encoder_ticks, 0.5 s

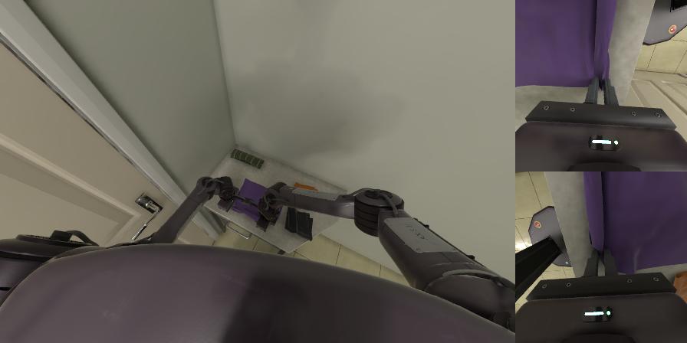R joints 51 8 -104 68 -54 -29 74, 361 11 814, 2 3 -100, 94 -33 1, 10. L joints 5 15 -17 74 -48 -67 -48, 417 186 814, 0 -1 -100, -94 33 0, 10. Torso joints 933. Base. Head 9 57. Camera 124 12 1630, 53 8 -84, 15 -99 0
2623,2137,863,2818,1439,1720,2890,10,2107,2219,1858,2884,1507,1283,1501,10,933,0,0,2048,2147,2699

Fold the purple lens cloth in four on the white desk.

2614,2137,860,2831,1439,1705,2899,42,2083,2230,1860,2908,1505,1289,1507,42,933,0,0,2048,2148,2698
